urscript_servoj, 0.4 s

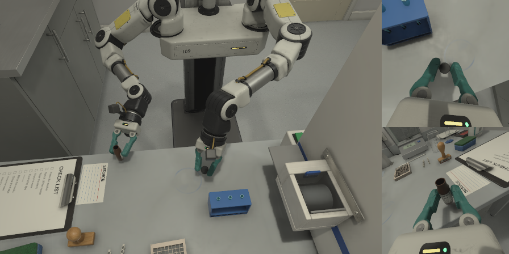R joints 98 121 70 120 -17 -49 78, 529 -347 51, 91 -32 -25, -33 -94 -1, 21. L joints 9 93 85 66 75 -59 30, 613 -101 52, 41 -24 -88, -52 -85 -1, 20. Torso joints 571. Camera 941 -167 666, -61 5 -79, 9 100 -1
servoj([1.7039, 2.1053, 1.2142, 2.0966, -0.2965, -0.8595, 1.3562]) # right
rq_move(180) # right
servoj([0.1643, 1.6179, 1.4791, 1.1504, 1.3164, -1.0247, 0.5222]) # left
rq_move(182) # left
set_torso([0.571])

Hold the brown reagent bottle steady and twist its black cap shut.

servoj([1.6299, 2.1166, 1.1630, 2.1947, -0.3110, -0.8950, 1.3250]) # right
rq_move(255) # right
servoj([0.3431, 1.6002, 1.5373, 1.3591, 1.4552, -1.0483, 0.1949]) # left
rq_move(255) # left
